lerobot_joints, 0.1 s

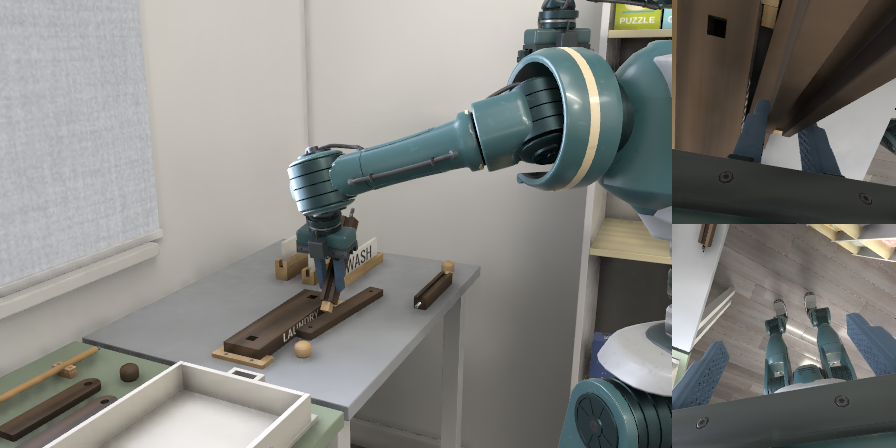R joints 121 12 -93 84 -60 97 -107, 416 2 457, 0 0 -100, 0 -100 0, 110. L joints 53 61 -66 78 80 -69 -28, 501 415 94, 13 -12 -98, -65 -76 0, 27. Torso joints 484. Base. Camera -721 673 560, 94 -21 -26, -22 -98 -2
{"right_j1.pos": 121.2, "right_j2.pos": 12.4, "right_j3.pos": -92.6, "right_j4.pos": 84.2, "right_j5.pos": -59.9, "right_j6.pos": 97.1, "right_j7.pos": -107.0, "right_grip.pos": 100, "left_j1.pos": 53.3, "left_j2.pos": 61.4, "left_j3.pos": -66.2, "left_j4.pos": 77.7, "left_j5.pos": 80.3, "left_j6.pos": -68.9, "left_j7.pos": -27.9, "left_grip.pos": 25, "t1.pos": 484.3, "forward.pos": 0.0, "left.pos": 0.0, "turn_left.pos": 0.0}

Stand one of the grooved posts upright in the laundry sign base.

{"right_j1.pos": 121.2, "right_j2.pos": 12.4, "right_j3.pos": -92.6, "right_j4.pos": 84.2, "right_j5.pos": -59.9, "right_j6.pos": 97.1, "right_j7.pos": -107.0, "right_grip.pos": 100, "left_j1.pos": 48.3, "left_j2.pos": 63.4, "left_j3.pos": -61.0, "left_j4.pos": 74.8, "left_j5.pos": 89.8, "left_j6.pos": -57.2, "left_j7.pos": -37.5, "left_grip.pos": 0, "t1.pos": 484.3, "forward.pos": -0.1, "left.pos": 0.2, "turn_left.pos": 0.0}
